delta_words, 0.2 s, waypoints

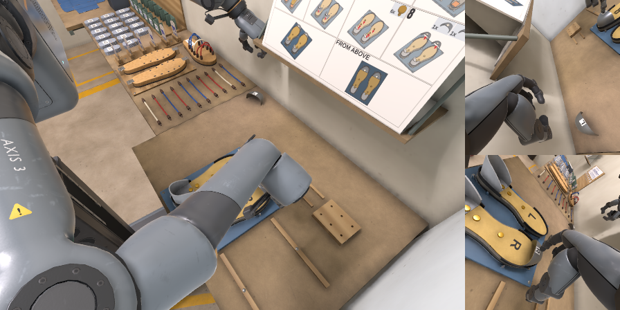R 67 580 323, 27 96 3, -40 8 91, 53, tips 16 -1 124, 28 94 125, 6 44 74, -13 40 66. L 54 472 796, 15 98 15, -80 3 60, 12, tips 17 -26 107, 26 -66 109, 6 -44 75, -13 -40 66. Base. Camera 1529, -5 79 60, 100 6 0

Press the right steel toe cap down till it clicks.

R right 4 down 11 near 5 tipnear 1 open 1t500499500i500500500m500500500r500500500 L right 0 open 1t500500500i500500500m500500500r500500500 B500500500
